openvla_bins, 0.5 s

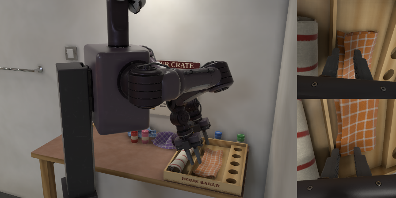R 206 272 1254, 35 93 13, 87 -27 -42, 24. L 279 220 1436, 35 93 14, 86 -27 -43, 24. Base. Camera 672, 0 -96 -28

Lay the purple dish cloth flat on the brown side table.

127 110 122 137 122 150 56 127 108 124 137 122 150 56 128 128 128
